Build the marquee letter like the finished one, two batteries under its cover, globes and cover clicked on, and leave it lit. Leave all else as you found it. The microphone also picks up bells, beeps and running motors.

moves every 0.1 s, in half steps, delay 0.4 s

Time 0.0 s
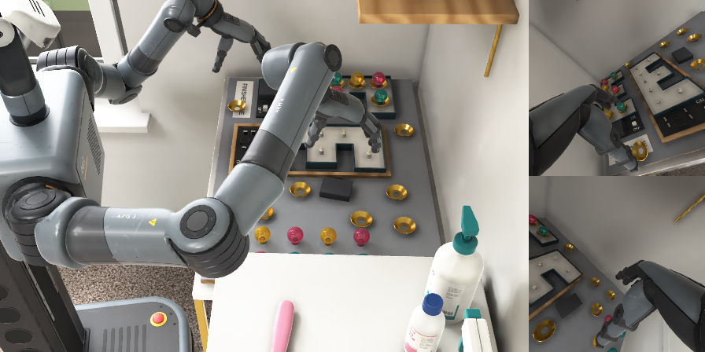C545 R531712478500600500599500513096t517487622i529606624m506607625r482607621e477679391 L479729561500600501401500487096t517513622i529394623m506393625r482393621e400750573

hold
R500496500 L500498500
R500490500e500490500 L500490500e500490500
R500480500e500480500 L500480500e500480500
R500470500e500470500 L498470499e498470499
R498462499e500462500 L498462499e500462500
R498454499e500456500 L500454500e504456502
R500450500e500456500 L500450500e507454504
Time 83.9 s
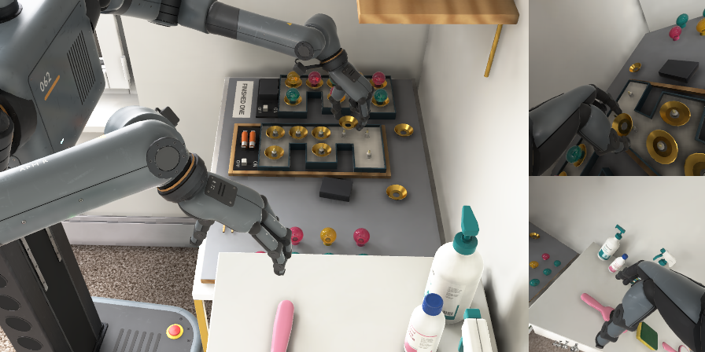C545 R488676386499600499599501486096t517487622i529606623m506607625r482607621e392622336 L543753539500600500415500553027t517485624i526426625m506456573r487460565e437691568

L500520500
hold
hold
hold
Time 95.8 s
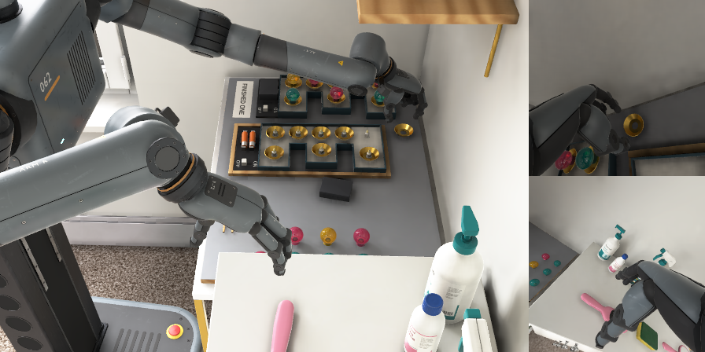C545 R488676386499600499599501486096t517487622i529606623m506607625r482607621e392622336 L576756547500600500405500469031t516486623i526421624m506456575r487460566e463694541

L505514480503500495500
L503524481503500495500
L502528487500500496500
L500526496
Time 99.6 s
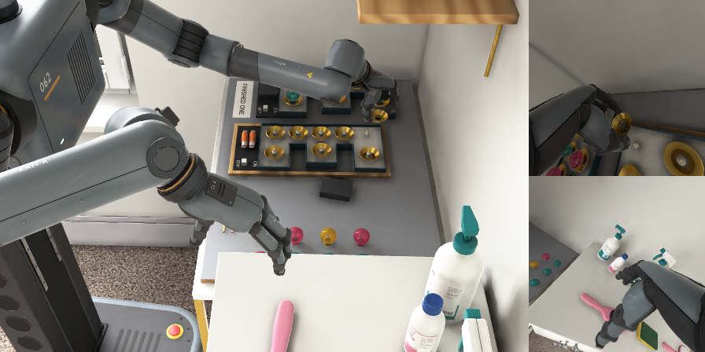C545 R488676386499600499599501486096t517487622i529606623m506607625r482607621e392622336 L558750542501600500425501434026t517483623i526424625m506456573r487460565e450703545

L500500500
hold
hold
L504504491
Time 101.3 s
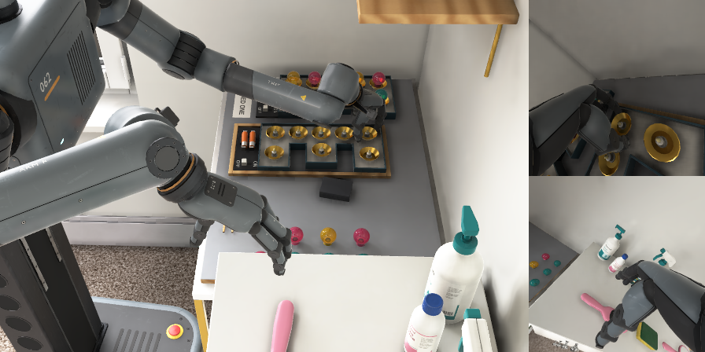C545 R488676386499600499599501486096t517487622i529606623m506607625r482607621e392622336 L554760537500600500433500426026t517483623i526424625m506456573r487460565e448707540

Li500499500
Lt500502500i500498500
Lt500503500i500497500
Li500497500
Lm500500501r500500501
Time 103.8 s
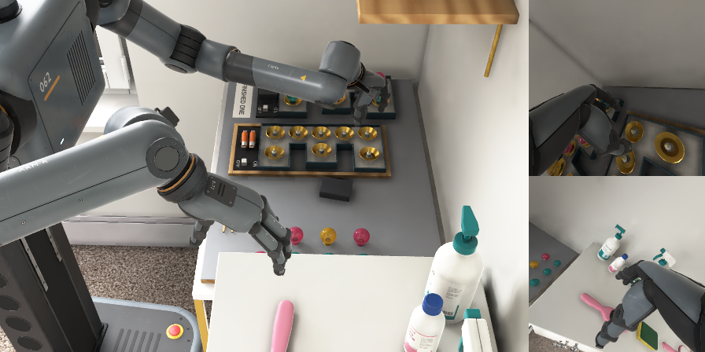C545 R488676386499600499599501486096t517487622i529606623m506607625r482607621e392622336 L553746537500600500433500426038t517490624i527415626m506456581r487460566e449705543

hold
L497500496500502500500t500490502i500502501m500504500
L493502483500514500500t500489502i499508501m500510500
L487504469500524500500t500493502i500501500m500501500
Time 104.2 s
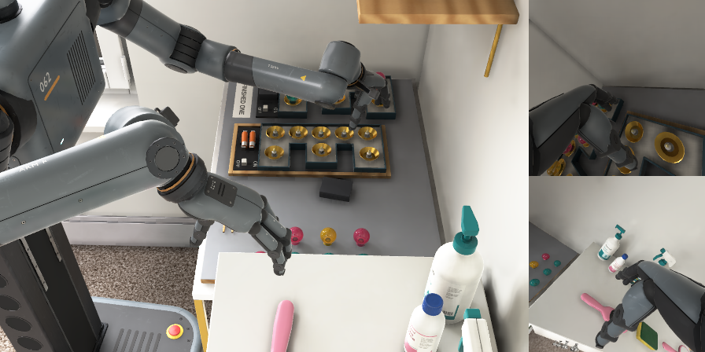C545 R488676386499600499599501486096t517487622i529606623m506607625r482607621e392622336 L553746537500600500433500426096t517512622i529396624m506397625r487460566e449705543

L479506461500532500500t500496501i500499500m500499500r500500499
L478508455500536500500t500498500i500502500m500504500r500500501
L478506454498536499500m500504500
L478506454498536499500i500504500m500505500r500500501
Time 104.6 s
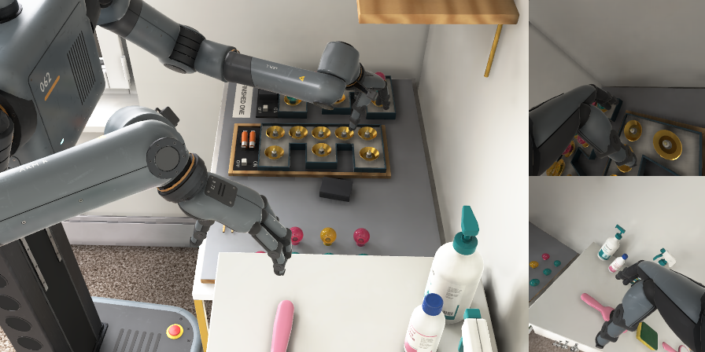C545 R488676386499600499599501486096t517487622i529606623m506607625r482607621e392622336 L553746536500600500430500429090t517506623i529399625m506398625r487460566e448705543

L478508455500536500500i500502499m500503500e479498521
L478508455500536500500i500498500m500501500r500500499
L478506455500536500500t500499500i500498500
L479506456500536500500i500501500m500501500
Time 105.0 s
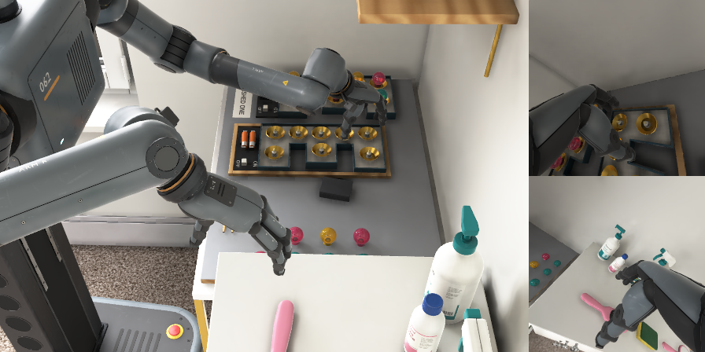C545 R488676386499600499599501486096t517487622i529606623m506607625r482607621e392622336 L548747526500600500414500449083t517502624i528403625m506402625r487460567e442707546

L478508454497536501500i500502500m500501500
L480506454497536501500r500500499
L478506455500536500500
L478508455500534500500t500501500i500501500m500501500r500500501
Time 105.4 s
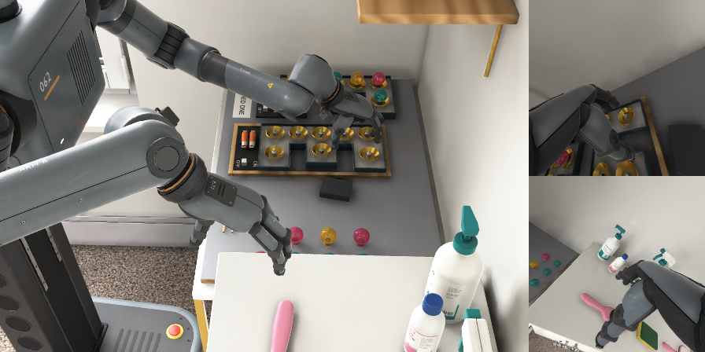C545 R488676386499600499599501486096t517487622i529606623m506607625r482607621e392622336 L544749518500600501404501471082t517501624i528403625m506403625r487460567e438707550

L478510455500534500500
L480512459500532500500
L486516466497522501500
L491516478497512501500
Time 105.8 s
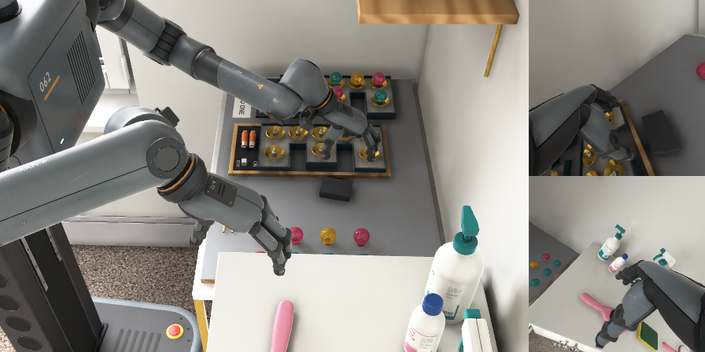C545 R488676386499600499599501486096t517487622i529606623m506607625r482607621e392622336 L539751507500600501400500501080t517501624i528404625m506404625r487460565e436706553

L495510488
hold
L500500500
hold
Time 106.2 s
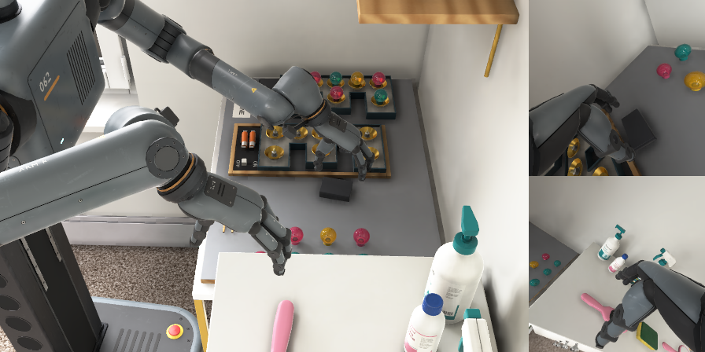C545 R488676386499600499599501486096t517487622i529606623m506607625r482607621e392622336 L535753498500600500403500523080t517502624i528405625m506405625r487460567e436705554

hold
L500500500
L496508494
L494516486500498500500
L495524488
L498528495500498500500
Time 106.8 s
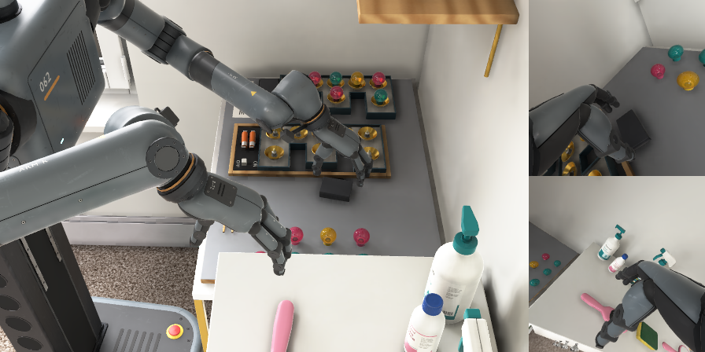C545 R488676386499600499599501486096t517487622i529606623m506607625r482607621e392622336 L534755496500600500403500525080t517502624i528405625m506405625r487460567e436706553

L498526499
L498518499
hold
L500502500
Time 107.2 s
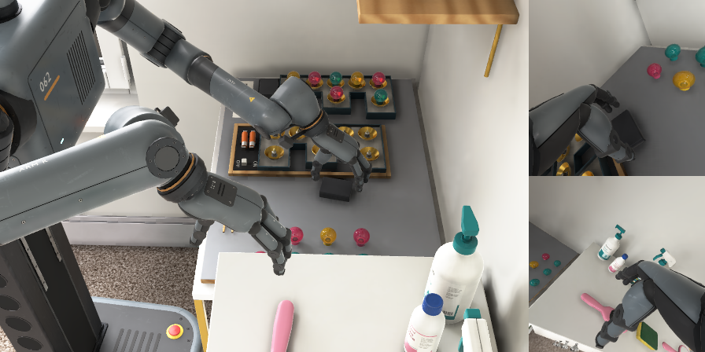C545 R488676386499600499599501486096t517487622i529606623m506607625r482607621e392622336 L533758494500600500403500524080t517502624i528405625m506405625r487460567e436707551

hold
hold
Lt500498500i500501500m500503500
Lt500492500i499507500m500508500
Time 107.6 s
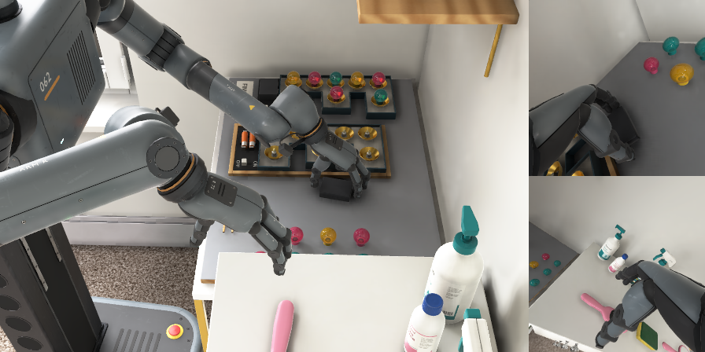C545 R488676386499600499599501486096t517487622i529606623m506607625r482607621e392622336 L533762494500600500403500524080t517502624i528405625m506405625r487460567e435708550

Lt500498500i500499500m500501500
Lt500495500i500501500m500502500r500500499
Lt500499500i500500499m500502500r500499500
Lt500496500i499507500m500505500r500500501
Lt500496500i500503500m500505500r500500501
Li500505500
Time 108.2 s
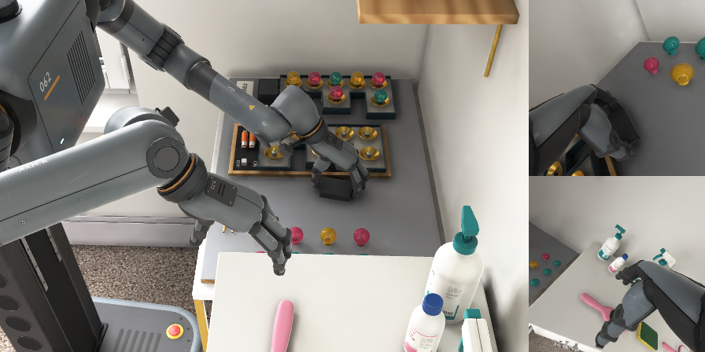C545 R488676386499600499599501486096t517487622i529606623m506607625r482607621e392622336 L533762494500600500403500524071t517497624i528409625m506410625r487460567e435708550

Lt500498500i500500499m500501500r500500499
Lt500495500i500502500m500503499r500500497
Lt500490500i500503500m500505499
Lr500500497
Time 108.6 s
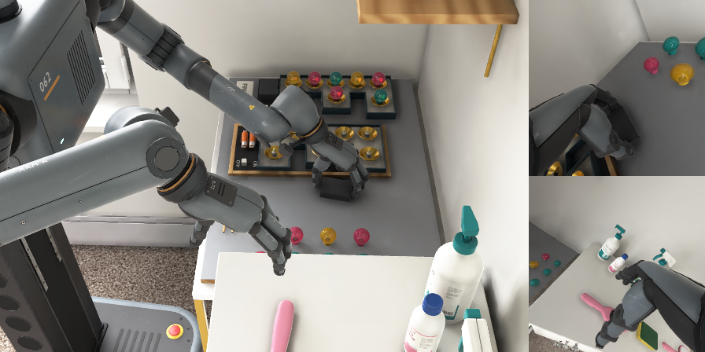C545 R488676386499600499599501486096t517487622i529606623m506607625r482607621e392622336 L533762494500600500403500524066t517495624i527412625m506412625r487460567e435708550

L500496500t500489500i500506500m500506500r500500497
L499482502m500507499r500500497
L496466504r500500497
L488456510500510500500r500500497e501478534
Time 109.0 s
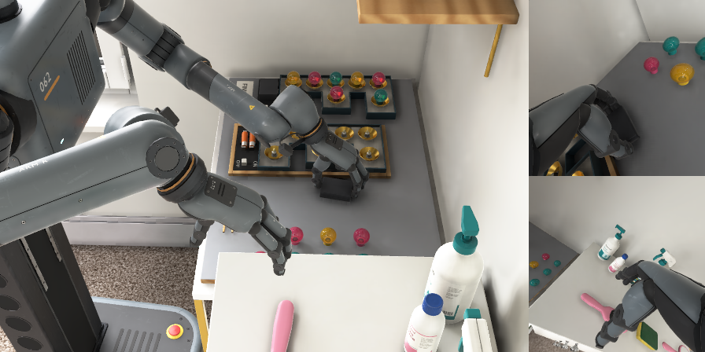C545 R488676386499600499599501486096t517487622i529606623m506607625r482607621e392622336 L533762494500600500403500524065t517494624i527412625m506413624r487460565e435708550

L479454519500522500500
L471464528500530500500m500506500r500499497
L465478534500534500500
L462488535500536500500
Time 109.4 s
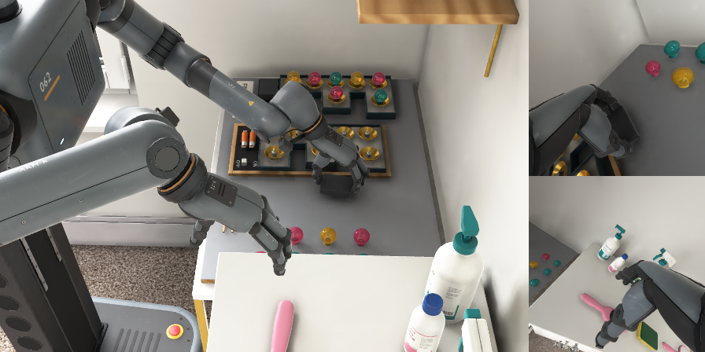C545 R488676386499600499599501486096t517487622i529606623m506607625r482607621e392622336 L533759494500600500403500524063t517493624i527413625m506414624r487460562e435707551

L460496536499538502500r500499499
L460498536499536502500
L459500538500536500500
L459500538500536500500
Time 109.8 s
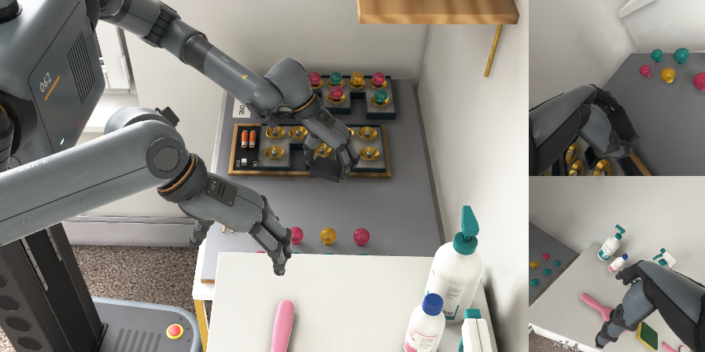C545 R488676386499600499599501486096t517487622i529606623m506607625r482607621e392622336 L527751500501600500410500543063t517493624i527413625m506414625r487459558e432699563

L461500539499536502500
L460500536499536502500
L460500536500536500500
L459500538500536500500
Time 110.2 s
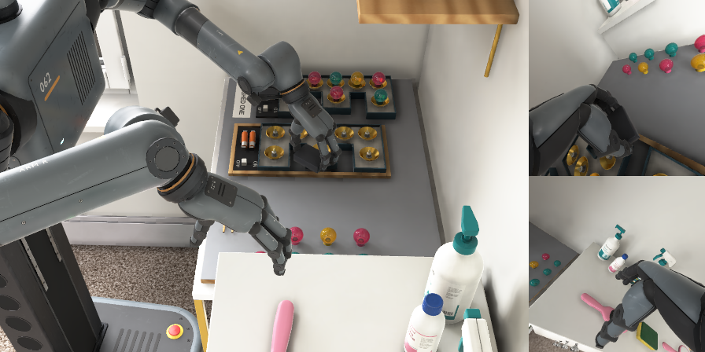C545 R488676386499600500599501486096t517487622i529606623m506607625r482607621e392622336 L519750506500600500423500564063t517493624i527413625m506414625r487458557e428687574

L459500538501536503500
L460498536501536503500
L460500536499536502500
L460500536500538500500
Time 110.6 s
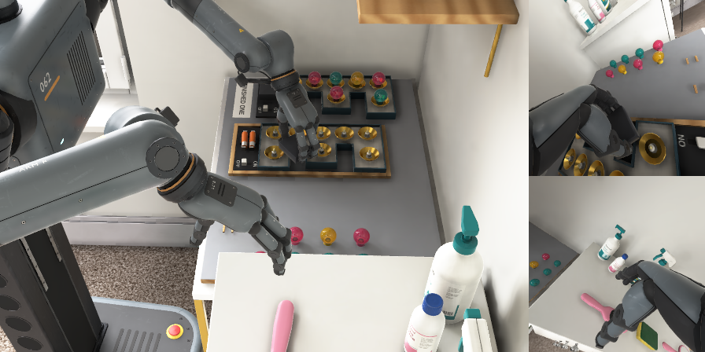C545 R488676386499600499599501486096t517487622i529606623m506607625r482607621e392622336 L509750515501600500446500584063t517493624i527413625m506414625r487458557e426673581

L460502536500538500500
L460502536500536500500
L461504534499534502500
L468508529501524503500
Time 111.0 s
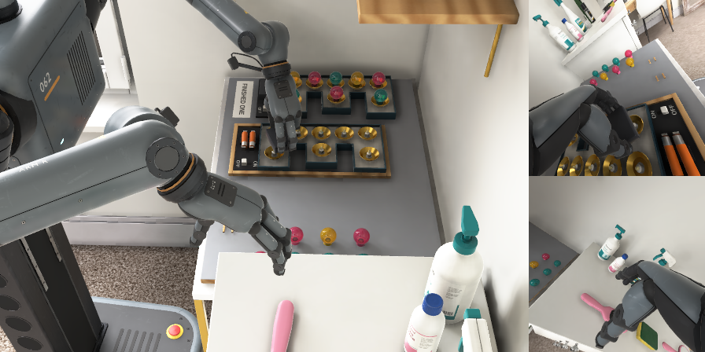C545 R488676386499600499599501486096t517487622i529606623m506607625r482607621e392622336 L502750522500600500468500595063t517493624i527414625m506414625r487458557e424665584

L477512520502514501500t502489500r500499499
L488508510
hold
hold
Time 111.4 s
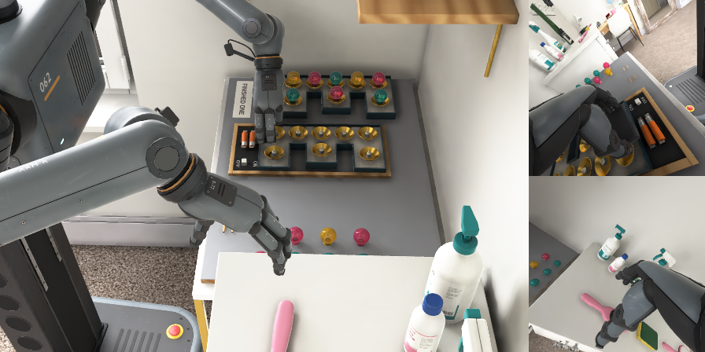C545 R488676386499600499599501486096t517487622i529606623m506607625r482607621e392622336 L492750531501600500497500600063t517493624i527414625m506414625r487458557e422662585

hold
hold
L490506502
L480510504
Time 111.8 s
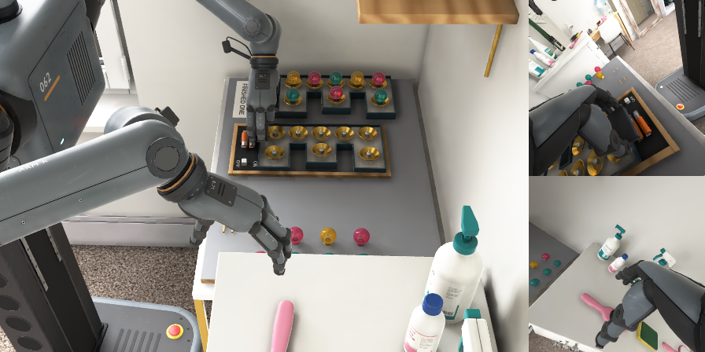C545 R488676386499600499599501486096t517487622i529606623m506607625r482607621e392622336 L489752533500600500504500600063t518493624i527413625m506414625r486457556e421662585

L476512504
L477512502t500489499
L481516502
L487522503
L495524502
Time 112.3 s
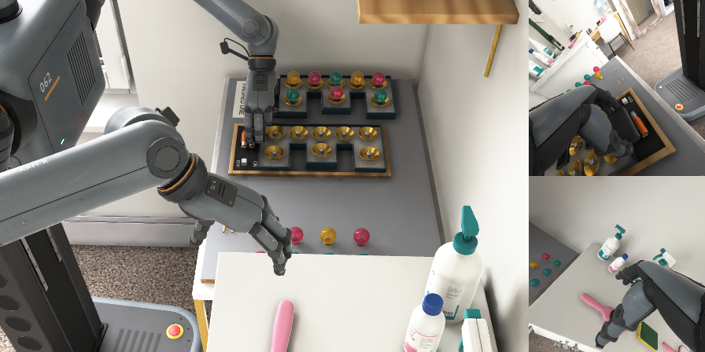C545 R488676386499600499599501486096t517487622i529606623m506607625r482607621e392622336 L487753534500600500504500600063t518493624i527413625m506414625r486457556e420661586

L498520499
L500512500
L500506500
hold
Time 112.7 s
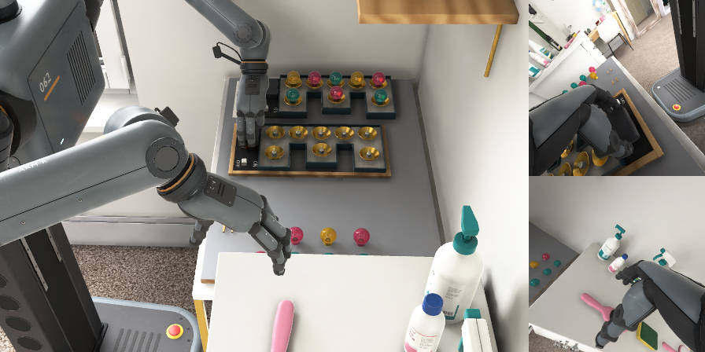C545 R488676386499600499599501486096t517487622i529606623m506607625r482607621e392622336 L483756534500600500504500600063t517493623i527413625m506414625r486457556e418661586

hold
Lt500492500i500503500m500504499
Lt500497500i500501500m500501500
Lt500501500i500499500m500499500
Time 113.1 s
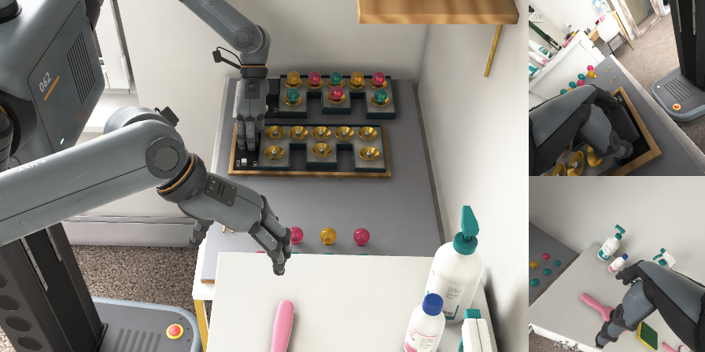C545 R488676386499600499599501486096t517487622i529606623m506607625r482607621e392622336 L483759534500600500504500600063t517494623i527414625m506414625r486457556e418664585

Lt500501500i500499500m500499500
Lt500502500i500498500m500498500
Lt500502500i500497500m500497500
Lt500505500i500495500m500495500r500501502
L500500500t500503500i500497500m500496500r500501505
Lm500498500r500501505
Lr500501505
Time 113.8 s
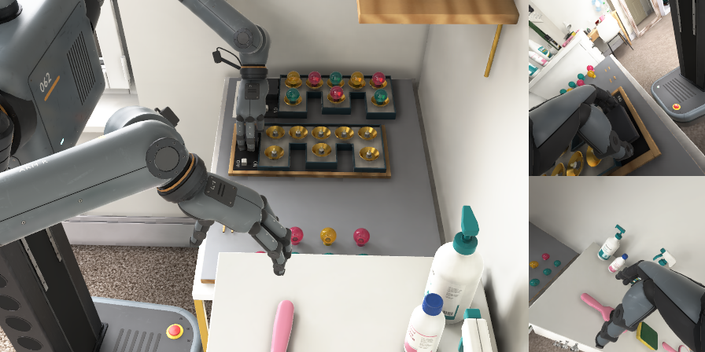C545 R488676386499600499599501486096t517487622i529606623m506607625r482607621e392622336 L483760534500600500504500600067t517496623i527412624m506412624r486457556e418664585

L500498500t500499500r500501505
L500484500r500501504
L501470503r500501503
L500470513r500501502
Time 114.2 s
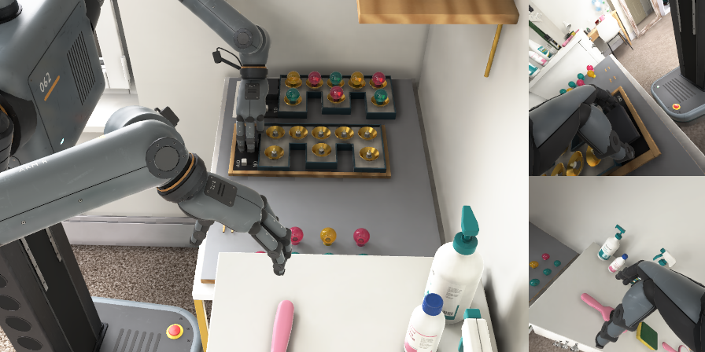C545 R488676386499600499599501486096t517487622i529606623m506607625r482607621e392622336 L483760534500600500504500600075t517499623i528408625m506408624r487458560e418664585

L500476527
L501488538e496480503
L501498543e499484502
L502506537
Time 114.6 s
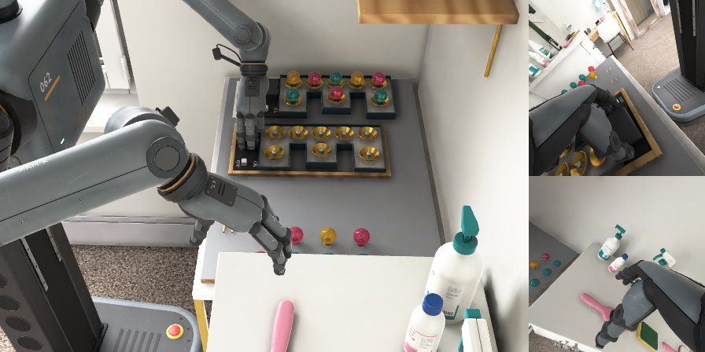C545 R488676386499600499599501486096t517487622i529606623m506607625r482607621e392622336 L483757535500600500504500600074t517499623i528408625m506408624r487459565e418661586

L502510528
L500514513
L500516504
L500516500
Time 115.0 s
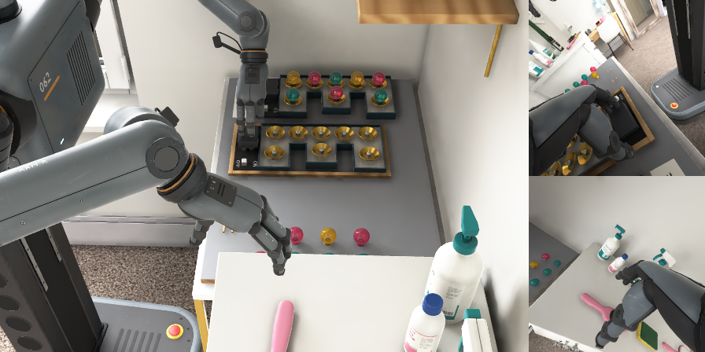C545 R488676386499600499599501486096t517487622i529606623m506607625r482607621e392622336 L483753542500600500504500600074t517499623i528408625m506408624r487460566e417656586

L500518500
L500524500
L499530502
L499536502m500498501
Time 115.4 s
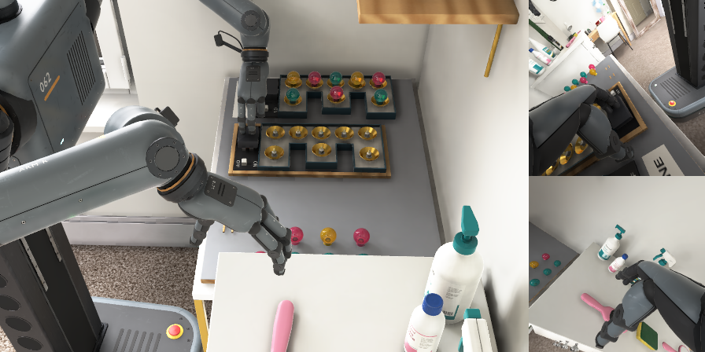C545 R488676386499600499599501486096t517487622i529606623m506607625r482607621e392622336 L483756545500600500504500600074t517499623i528408625m506408624r487460566e417658586

L499540502
L498542504i500498501
R508502502 L498540504i500497501m500496502
L499540502
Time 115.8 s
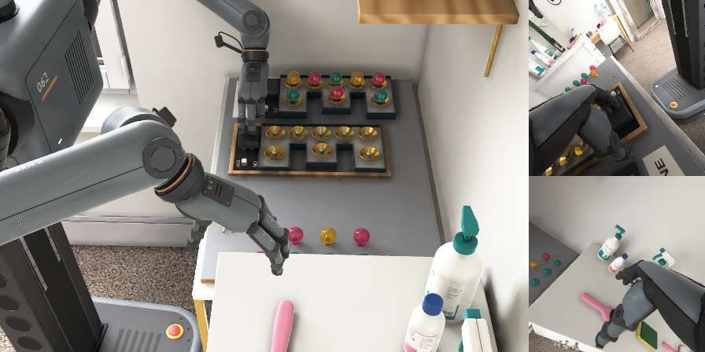C545 R487675386499600500599501486096t517487622i529606623m506607625r482607621e392622336 L483756545501600497504503600073t517499623i528409624m506409624r487460566e417661586

Li500497501m500495502
Li500496501
L499542502m500494502
hold
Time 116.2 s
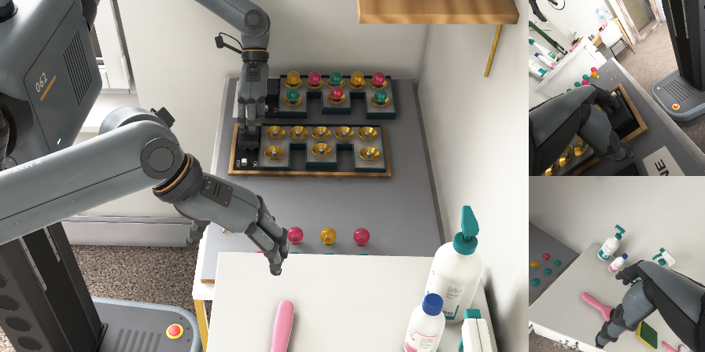C545 R487675386500600500599500486096t517487622i529606623m506607625r482607621e392622336 L483756545501600495505505600072t517499623i528410624m506410624r487460566e416663586

R510504503 L506504501499500502500t500498500i500497500m500496502
hold
Li500501500
L500500500i500502499m500502499
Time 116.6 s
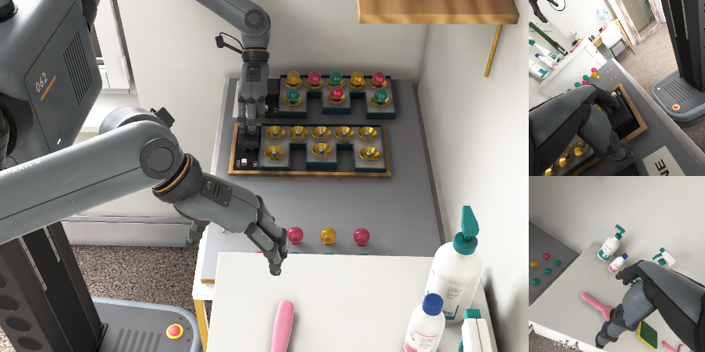C545 R487675386499600500599500486096t517487622i529606623m506607625r482607621e392622336 L483756545500600494505506600072t517498623i528410625m506410624r487460566e416663586

R496498500 L495496502i500503500m500504499
L495496502504498497500m500503499
L496494503507498499500
L496490503509498500500
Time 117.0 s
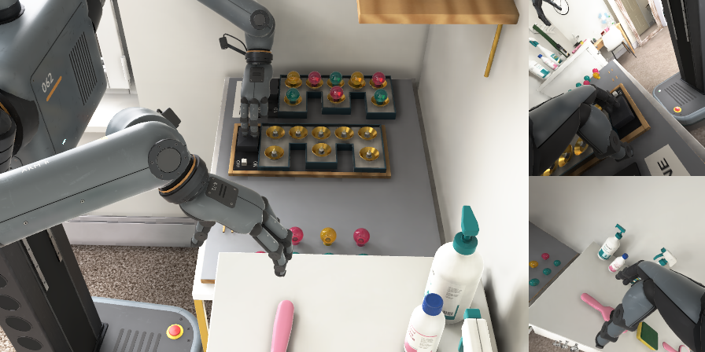C545 R488676386499600499599501486096t517487622i529606623m506607625r482607621e392622336 L485757545499600492505508600074t517497623i528407625m506406626r487460566e417664585

L493486501510498498500
L490488497510498498500
hold
R498500499
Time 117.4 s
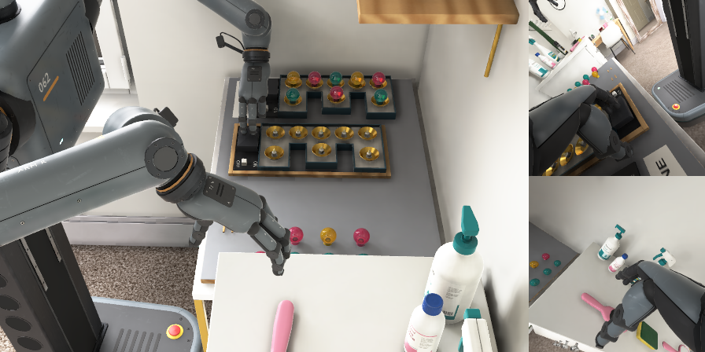C545 R488676386499600499599501486096t517487622i529606623m506607625r482607621e393622336 L484756545500600495504505600071t517497623i528410625m506409625r487460566e416661586

hold
hold
hold
R499500497 L501504498
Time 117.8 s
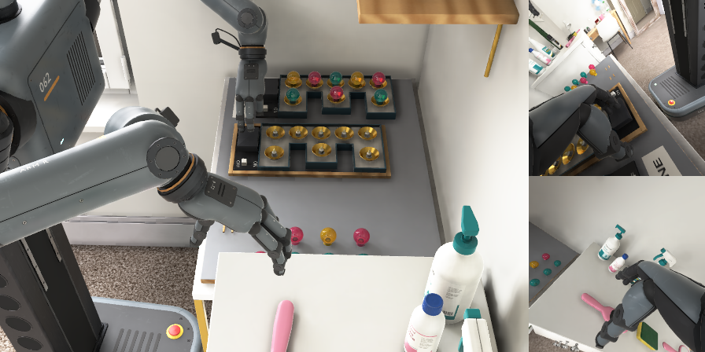C545 R488676386499600500599501486096t517487622i529606623m506607625r482607621e393622336 L482754545501600502503498600070t517497623i527410625m506409625r487460566e416655587

L501508498
L502510501
L502510501
L502512501
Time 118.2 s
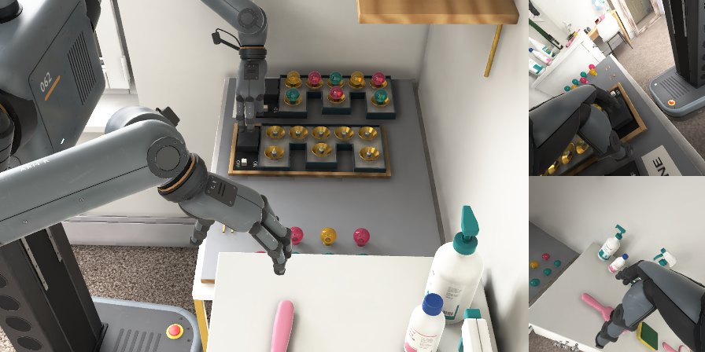C545 R488676386499600499599501486096t517487622i529606623m506607625r482607621e392622336 L482754546501600501503499600070t517497623i527410625m506409625r487460566e416656587

L500512500
L501510498499502502500
L500514500
L502518501500500500500
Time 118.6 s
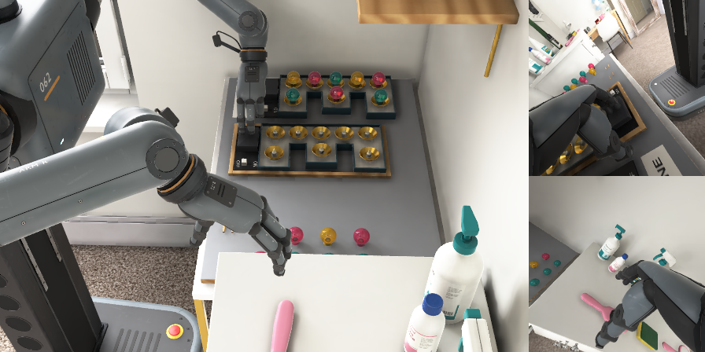C545 R488676386499600499599501486096t517487622i529606623m506607625r482607621e392622336 L483756545501600501503499600070t517497623i527410625m506409625r487460566e416658586

L501520503i500499499
L502524501i500498499
L502528501504500502500
L504530502m500497501
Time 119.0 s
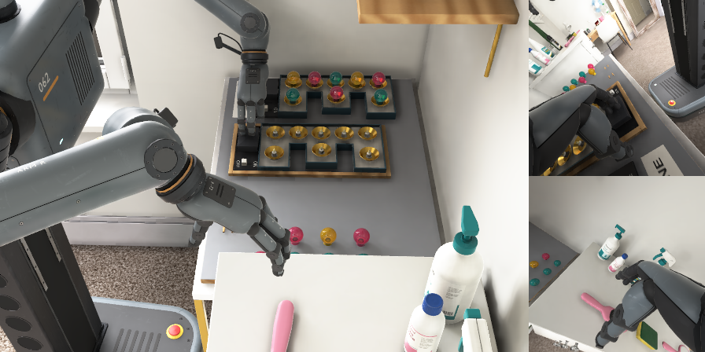C545 R488676386499600500599501486096t517487622i529606623m506607625r482607621e392622336 L483757545500600500504500600069t517497623i527411625m506411624r487460566e416660586

L501502503503498499500i500497501m500496502
L501502503504498500500i500496501
Li500499500
Li500501500
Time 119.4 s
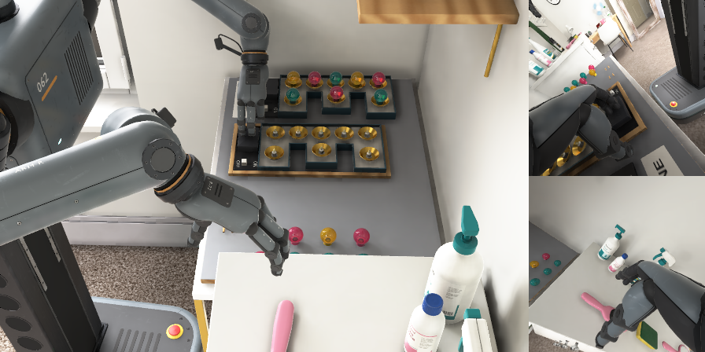C545 R487676386499600500599501486096t517487622i529606623m506607625r482607621e392622336 L483758545501600498504502600068t517497623i527412624m506412623r487460566e416663586

L499504502m500499501
hold
L497502505504498500500t500493500i499506500m500505500
L496496504t500488500i499511500m500511500
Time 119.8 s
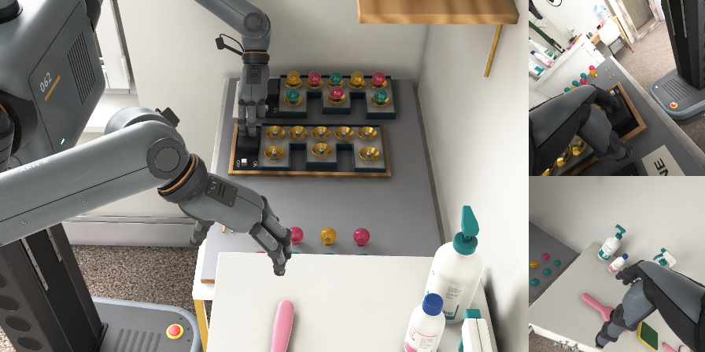C545 R488676386499600499599501486096t517487622i529606623m506607625r482607621e392622336 L483758545500600497505503600071t517497623i528408625m506409624r487460566e416662586

R502500501 L498486499t500494500i499512500
L502470492502498501500t500495500i499505500m500505500
R500500500 L506464474502492501500t499500500
L513470446500484500500t500495500i500501500m500502500r500500499
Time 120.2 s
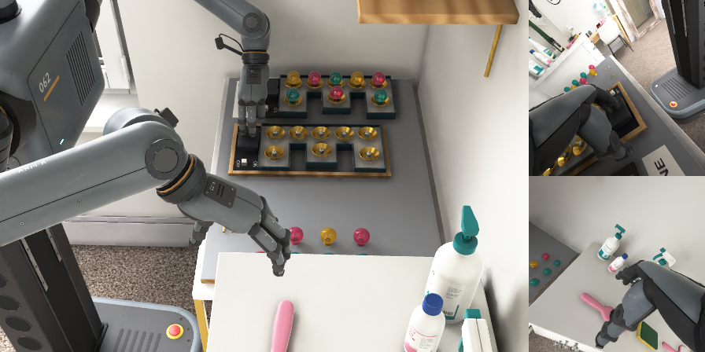C545 R488676386499600499599501486096t517487622i529606623m506607625r482607621e392622336 L483757545501600498504502600069t517495623i527411625m506409625r487460566e416661586

L521478421500476500500t500499500m500502500r500500501
L528490404500470500500t500499500i500501500m500501500r500500501
L528498394500468500500t500495500i500503500m500503500r500500499
R498500499 L528500391500468500500t500499500i500501500m500501500r500499500
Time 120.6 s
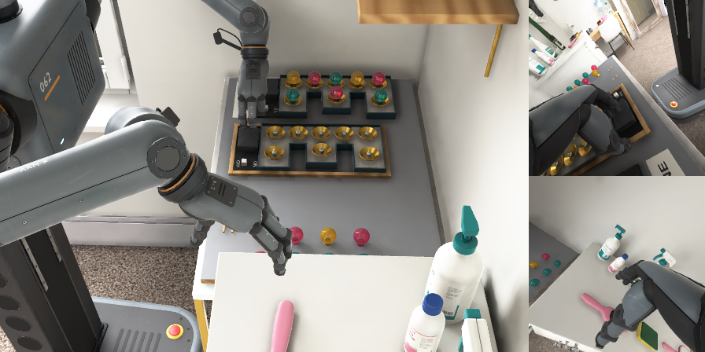C545 R488676386499600499599501486096t517487622i529606623m506607625r482607621e393622336 L483752543500600500501500600051t517487623i527420625m506419625r487460566e416656587

R498500499 L528500391498468499500t500495500i500503500m500503500r500500499
L528500389498468499500t500501500i500499500m500500499r500500501
L527500388498468499500m500499500
L528500391499468497500m500499500
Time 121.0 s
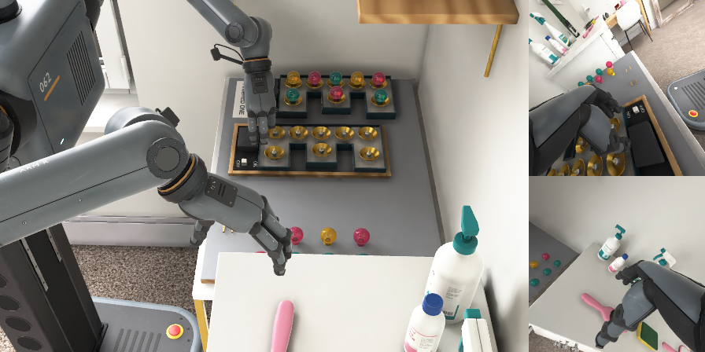C545 R488676386499600499599501486096t517487622i529606623m506607625r482607621e393622336 L489750524500600501480499598047t517485623i526422625m506421625r487460567e420658586

L527500393501466498500
L527500393501466498500t500501500
L528500391501468498500
L528500391501468498500
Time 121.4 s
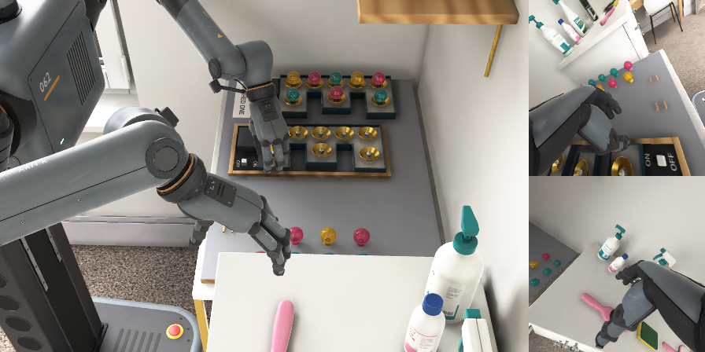C545 R488676386499600499599501486096t517487622i529606623m506607625r482607621e392622336 L494750500499600500458499591044t517483623i526423625m506422624r487460567e425675581

L527500393501468498500
L526500399500468500500
L523502409498472499500
L519504422499478497500
